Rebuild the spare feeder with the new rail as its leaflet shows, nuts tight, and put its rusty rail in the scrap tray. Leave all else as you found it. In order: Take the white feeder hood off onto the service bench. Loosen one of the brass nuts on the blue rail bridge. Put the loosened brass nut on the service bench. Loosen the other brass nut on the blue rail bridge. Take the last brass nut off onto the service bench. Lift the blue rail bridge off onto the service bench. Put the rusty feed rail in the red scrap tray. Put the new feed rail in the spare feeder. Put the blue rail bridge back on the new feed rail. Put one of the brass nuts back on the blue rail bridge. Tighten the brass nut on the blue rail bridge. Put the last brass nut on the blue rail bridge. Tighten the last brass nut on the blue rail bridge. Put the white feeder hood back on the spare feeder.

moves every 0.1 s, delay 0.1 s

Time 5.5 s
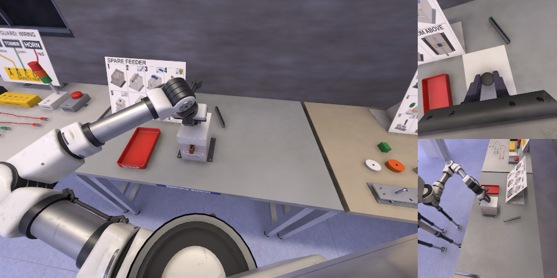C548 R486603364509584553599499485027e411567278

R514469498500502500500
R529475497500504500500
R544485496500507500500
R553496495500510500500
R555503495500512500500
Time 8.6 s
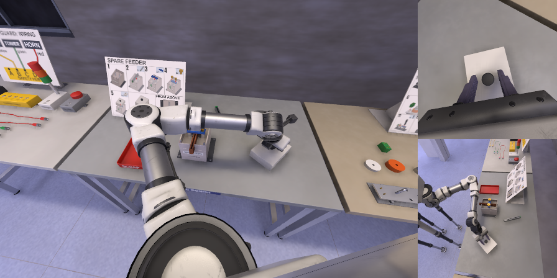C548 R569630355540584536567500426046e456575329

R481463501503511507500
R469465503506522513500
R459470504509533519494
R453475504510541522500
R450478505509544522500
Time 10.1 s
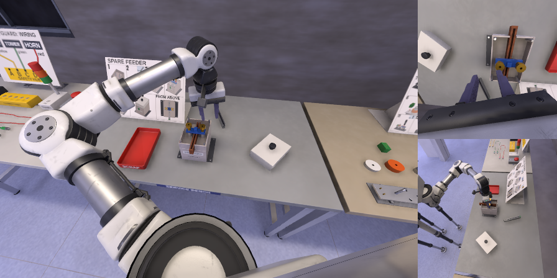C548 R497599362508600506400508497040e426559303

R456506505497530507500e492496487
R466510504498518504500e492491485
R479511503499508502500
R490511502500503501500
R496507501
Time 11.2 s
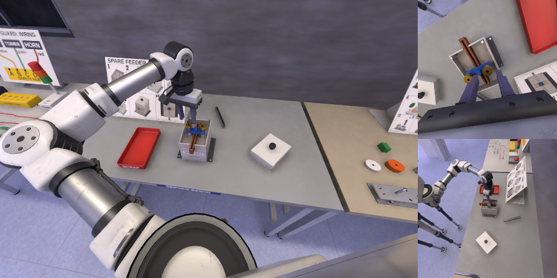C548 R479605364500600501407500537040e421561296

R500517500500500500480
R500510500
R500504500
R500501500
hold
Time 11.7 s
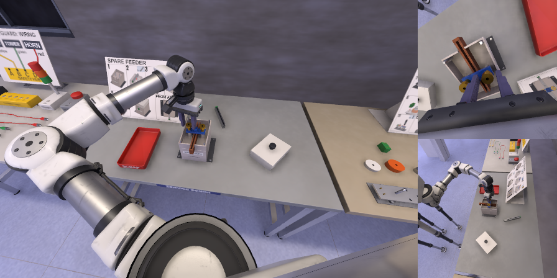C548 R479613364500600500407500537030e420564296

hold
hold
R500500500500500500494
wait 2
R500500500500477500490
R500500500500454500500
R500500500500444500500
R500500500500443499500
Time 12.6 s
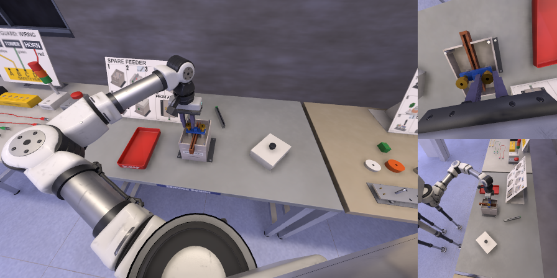C548 R479613364500600500400500505024e420563296

R500500500499443499500
R500500500499443499500
R500500500500443499500
R500500500500443499500
R500500500500443499500
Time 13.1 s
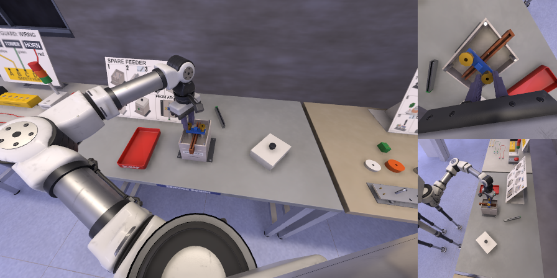C548 R479613364500600500445500416024e421557295

R500500500500443499500
R500500500500443500500
R500500500500443500500
R500500500499443499500e501497499
R500500499499443499500e500501500
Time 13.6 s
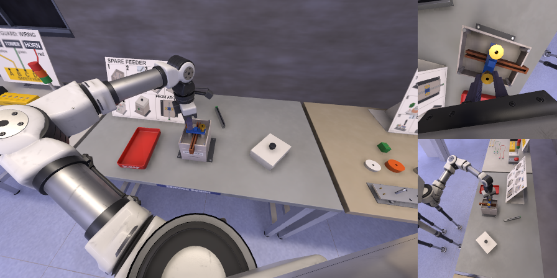C548 R479613364500600500545500411024e423549293

R500500499500443499500e501498500
R501500499500443499500e499503501
R501500499499443499500
R501500499499443499500e501497499
R501500499500443499500e499504500
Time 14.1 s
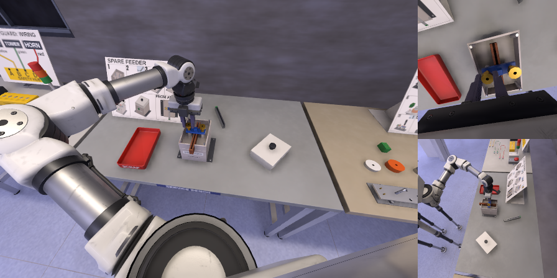C548 R479613364500600500600500495024e423549293

R501500499500443499500
R501500499500443499500e499502500
R501500499500443499500e498504500
R501500499500443499500
R501500499500443499500e499503500
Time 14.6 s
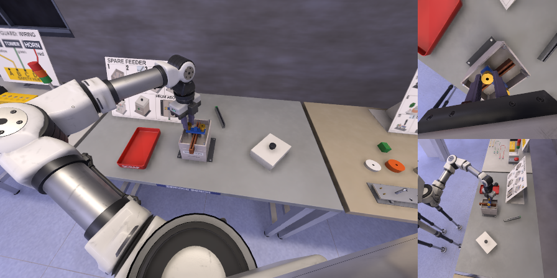C548 R479612364499600500554500584024e423549293

R501500500500443499500e498505500
R501500500500447499510
R501500500500467499500
R501500500500488499500
hold
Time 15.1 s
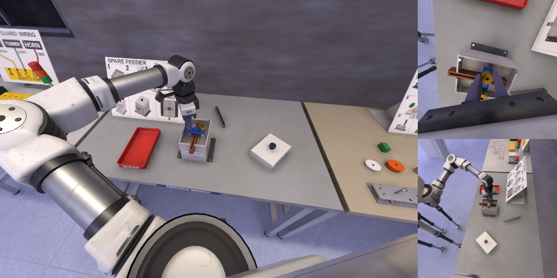C548 R479612364500600500467500594024e423547293

hold
hold
R500500500500504500500
R500500500500523500500
R500500500500544500500
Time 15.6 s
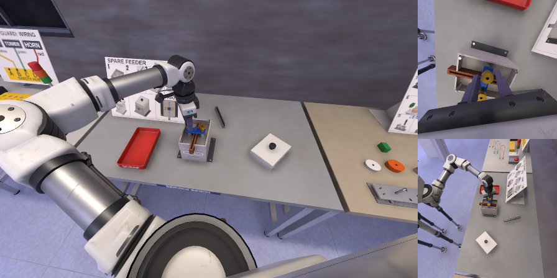C548 R479612364500600500468500595034e423547293

R499500500500555500500
R499500500501557500500
R500500500501557500500
R500500500501556501500
R500500500500556501500e498516504
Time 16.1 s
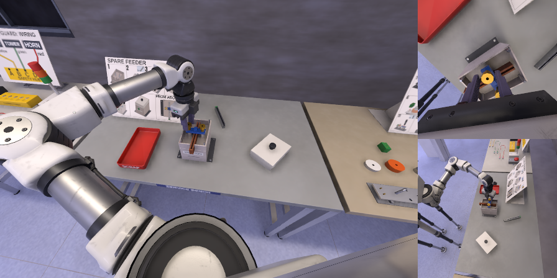C548 R479612364501600500557500582034e421554294

R500501500500557501500
R500500500500557500500
R500500500500557500500
R500500500501557500500
R500500500501557500500
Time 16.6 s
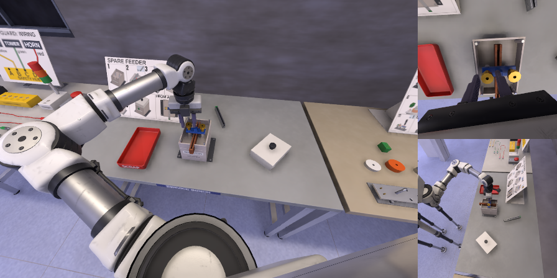C548 R479612364500600500600500492034e420561296

R500500500500557500500
R500500500500557501500
R500500500501557501500
R500500500500557500500
R500500500500556500500
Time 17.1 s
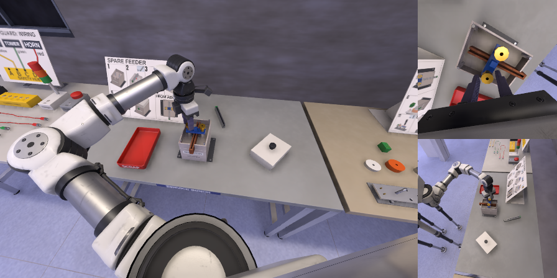C548 R479612364500600500543500410034e420566296

R500500500500556500500
R500500500501557501500e500495499
R500500500501557501500
R500500500500557501500
R500501500500557500500
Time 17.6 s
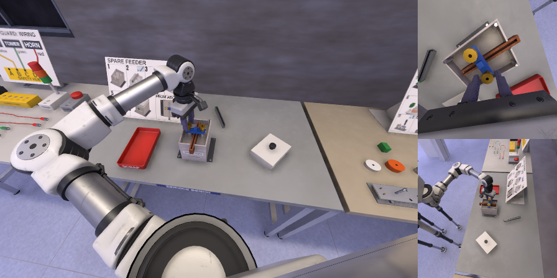C548 R479612364500600500444500417034e420567297

R500500500500557500500
R500500500500557500500e500491498
R500500500500557501500
R500500500501553501486
R500500500500534500500
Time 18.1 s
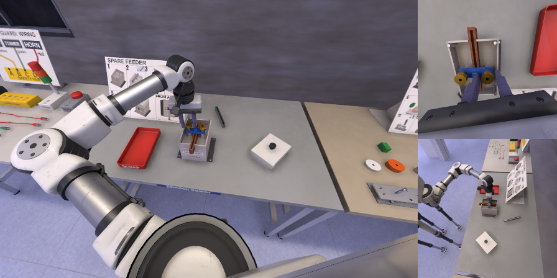C548 R479612364500600500400500508034e420567297

R500500500500513500500
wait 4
R500500500500500500493
R500500500500500500504
hold
hold
R500500500500477500500
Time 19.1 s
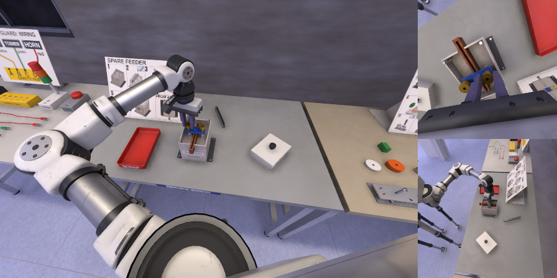C548 R479612364500600500407500537025e420568297

R500500500500453500500
R500500500500444499500
R500500500500443499500
R500500500499443499500
R500500500499443499500
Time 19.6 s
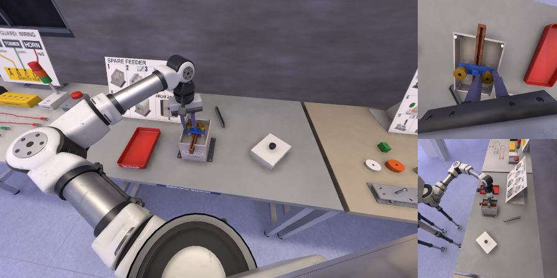C548 R479612364500600500407500464025e420564296

R500500500500443499500
R500500500500443500500
R500500500500443500500
R500500500500443499500
R500500500500443499500
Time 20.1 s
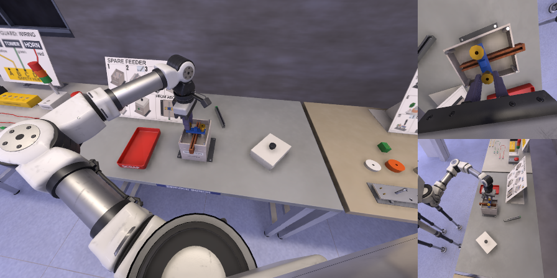C548 R479612364500600500484500401025e421558295

R500500500500443500500
R500500499499443500500
R500500499499443499500
R500500499499443499500
R500500499499443500500e502492499
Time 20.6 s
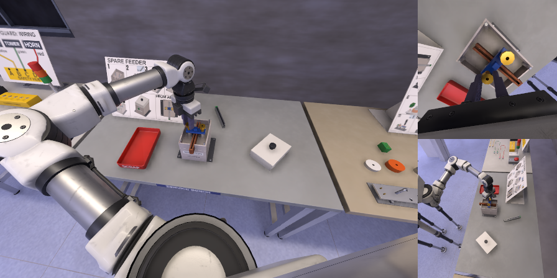C548 R479612364500600500578500437025e422551294

R500500499499443500500e501499501
R501500499499443499500
R501500499500443499500e499502500
R501500499500443500500e499502500
R501500499499444499500e500500500
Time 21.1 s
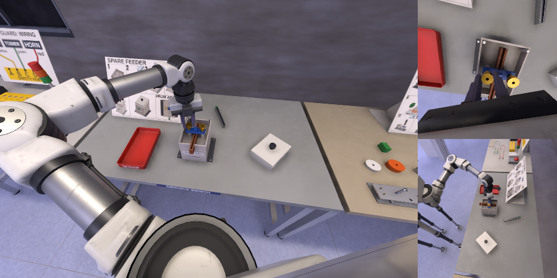C548 R479612364500600500593500536025e423549293

R501500499499444499500e499503500
R501500499499443499500
R501500499500443499500e500502501
R501500500500443500500e498506501
R501500500499447499510
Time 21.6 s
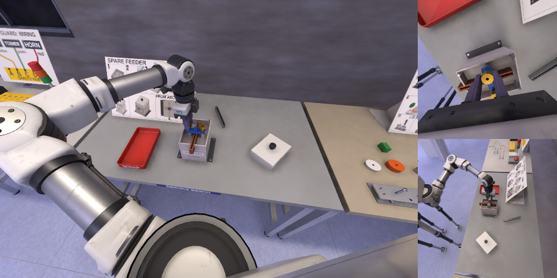C548 R479612364500600500516500599025e423549293

R501500500500466499509
R501500500500487500500
hold
R500500500500504500500
R499500500500524500500
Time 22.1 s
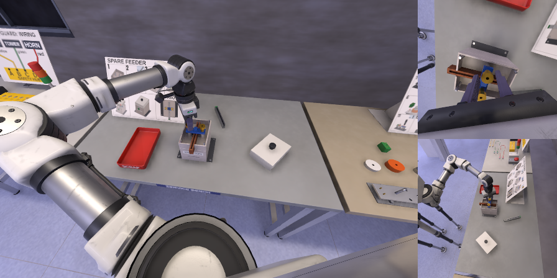C548 R479612364500600500465500594035e423548293

R499500500500545500500
R500500500500555500500
R500500500500556501500
R500500500501557501500
R500500500501557500500
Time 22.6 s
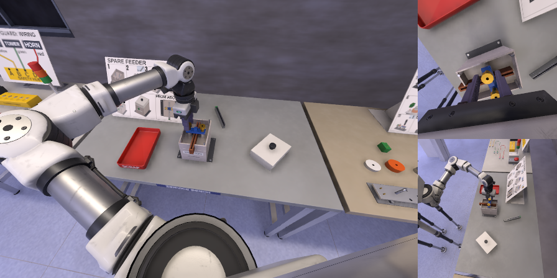C548 R479612364500600500538500592034e422553294

R500500500500557500500e497516503
R500500500500557501500
R500500500500557500500
R500500500500557500500
R500500500501557500500
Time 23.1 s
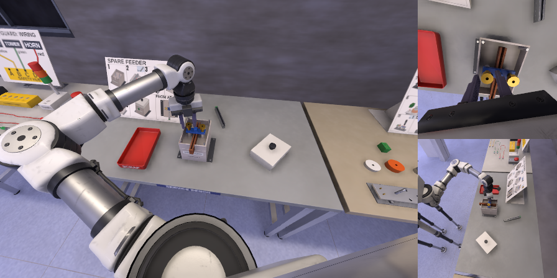C548 R479612364500600500599500513034e420561295

R500500500501557500500
R500500500500556501500
R500500500500556501500
R500500500500557500500e500513503
R500500500500557500500
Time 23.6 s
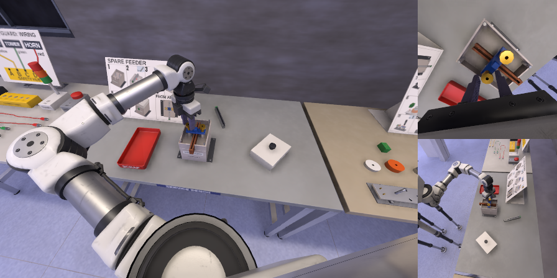C548 R479612364500600500561500421034e420565296

R500500500501557500500
R500500500501557500500e500492498
R500500500500557501500
R500500500500557501500
R500501500500557500500
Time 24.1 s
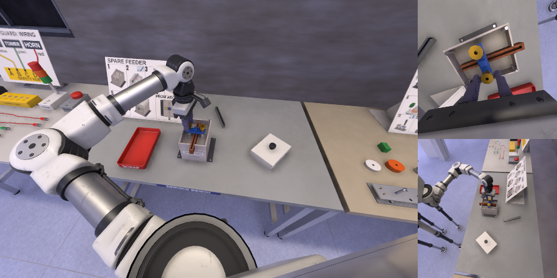C548 R479612364500600500462500408034e420566297

R500500500500556500500
R500499500501556500500e500496499
R500500500501557501500e500490498
R499500500500557501500
R500500500500553500486
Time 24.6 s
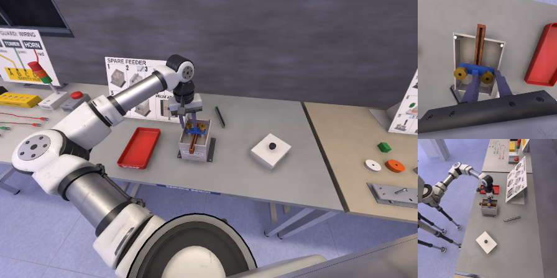C548 R479612364500600500401500486034e420567297

R500500500500534500500
R500500500500513500500
hold
R500500500500500500500
hold
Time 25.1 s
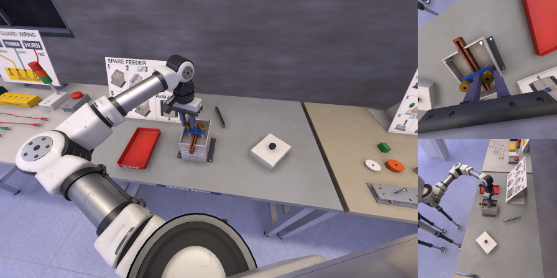C548 R479612364500600500407501537026e420569297

hold
R500500500500500500493
R500500500500500500504
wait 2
R500500500500477500500
R500500500500454500500
R500500500500444500500
R500500500500443500500
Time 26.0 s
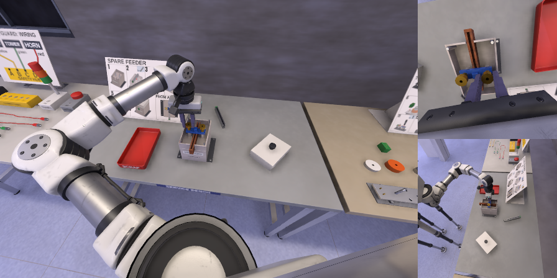C548 R479612364500600500400500495025e420567297

R500500500500443499500
R500500500500443499500
R500500500499443499500
R500500500499443499500
R500500500500443500500
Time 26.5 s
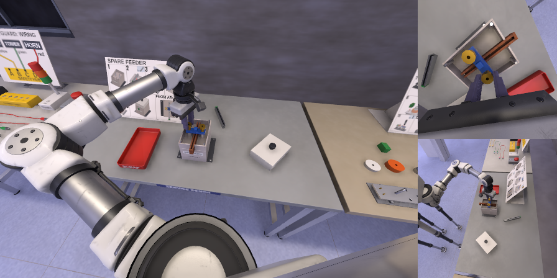C548 R479612364500600500454500411025e420562296

R500500500500443500500
R500500500500443500500
R500500500499443500500
R500500500499443499500
R500500499500443499500
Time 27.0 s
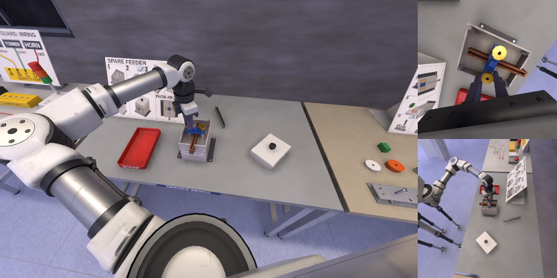C548 R479612364500600500554500416025e421555294

R500500499500443500500
R500500499499443500500
R501500499499443499500e501500501
R501500499499443499500
R501500499500443499500e501498500
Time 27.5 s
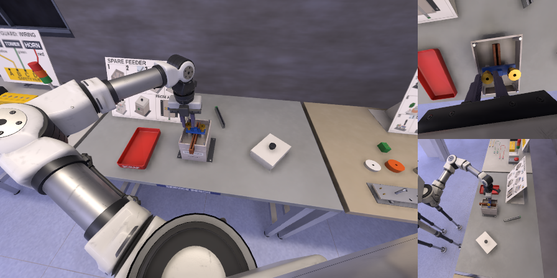C548 R479612364500600500600500505025e422549293

R501500499500443500500e499503500
R501500500499443499500
R501500499499444499500e499502500
R501500499500444499500e499504501
R501500500500443499500
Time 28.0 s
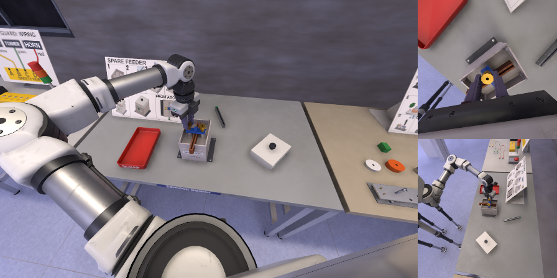C548 R479612364500600500546500589025e423549293

R501500500500443499500
R501500500499447500510e500500500
R501500500499466500509e497510502
R501500500500487499500
hold
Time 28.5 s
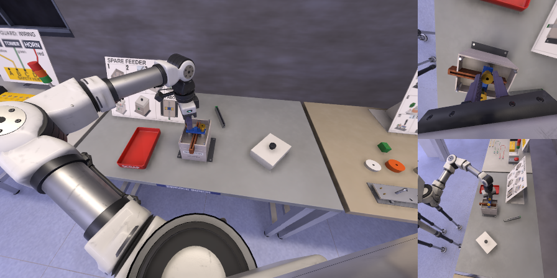C548 R479612364500600500466500594031e423548293

R500500500500504500500
R499500500500524500500
R500500500500545500500
R500500500500555501500
R500500500501556501500
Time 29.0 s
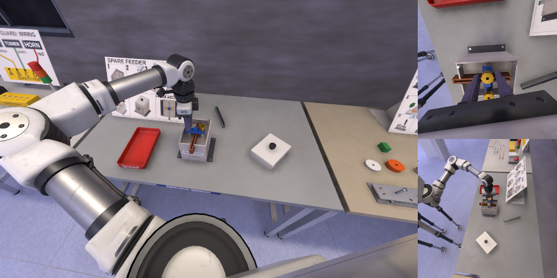C548 R479612364500600500508500600034e422551294

R500500500501557500500
R500500500500557500500
R500500500500557501500
R500500500501557501500e498515503
R500500500500557500500
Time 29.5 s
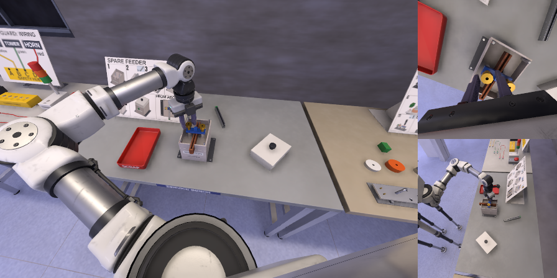C548 R479612364500600500590500543034e421557295

R500501500500557500500
R500500500500557500500
R500500500500557500500
R500500500501556500500
R500500500501556501500
